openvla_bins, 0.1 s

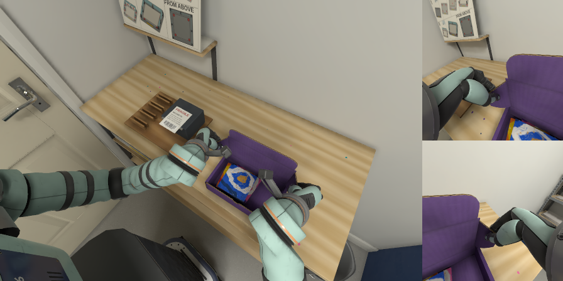R 212 115 501, 5 -2 100, 99 -9 -5, 0, tips 12 35 104, 15 45 105, 2 46 105. L 25 10 582, 57 26 78, 30 82 -49, 0, tips 11 -35 104, 15 -44 104, 3 -46 105. Base. Camera 646, -6 -54 -84

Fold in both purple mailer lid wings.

124 130 129 134 131 126 0 128 128 128 128 128 128 128 128 128 128 133 127 134 131 126 0 128 128 128 128 128 128 128 128 128 128 128 128
